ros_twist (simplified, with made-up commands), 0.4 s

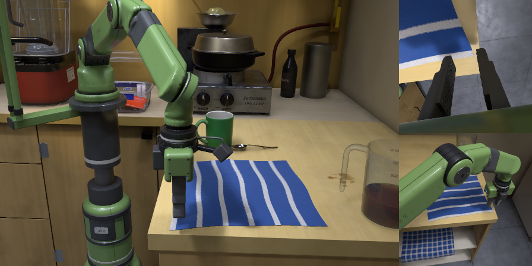R 541 -135 857, 0 0 -100, 77 -64 0, 30. Camera 1002 -519 1234, -68 64 -35, 68 73 1

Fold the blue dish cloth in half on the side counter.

twist: {linear: {x: -0.005, y: 0.000, z: -0.068}, angular: {x: 0.00, y: 0.00, z: -0.02}}
gripper: {position: 0.030}
